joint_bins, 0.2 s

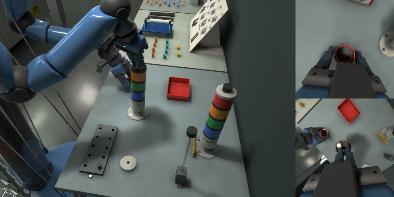R joints -30 12 114 10 -106 -22, 465 53 1083, 20 31 -93, 84 -54 0, 11. L joints 4 -20 101 4 -53 -8, 408 227 845, 48 -2 -88, -4 -100 0, 68. Torso joints 815. Base. Camera 544 -560 1503, -5 72 -69, 100 9 2

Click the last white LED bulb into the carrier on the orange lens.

128 127 124 128 133 127 1 128 128 127 128 128 128 185 128 128 128 128
